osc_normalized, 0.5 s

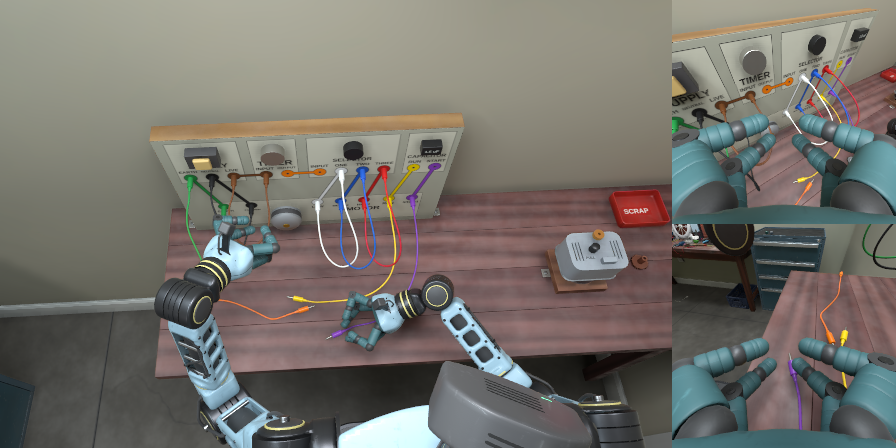R 342 127 878, -19 89 -42, 98 21 0, 25, tips 19 -21 109, 19 21 110, -19 17 131, -19 -16 131. L 471 286 1139, 78 -45 -43, -50 -86 0, 25, tips 19 20 109, 19 -21 109, -19 -17 131, -19 17 131. Base. Camera 29 167 1996, 46 -3 -89, -6 -100 0

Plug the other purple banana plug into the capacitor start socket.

[0.080, 0.081, -0.105, -0.001, 0.002, 0.167, 0.55, 0.000, 0.000, 0.000, 0.000, 0.000, 0.000, 0.000, 0.000, 0.000, 0.000, 0.000, 0.000, 0.000, 0.000, 0.001, 0.000, 0.000, 0.000, 0.55, 0.000, 0.000, 0.000, 0.000, 0.000, 0.000, 0.000, 0.000, 0.000, 0.000, 0.000, 0.000, 0.000, 0.000, 0.000]
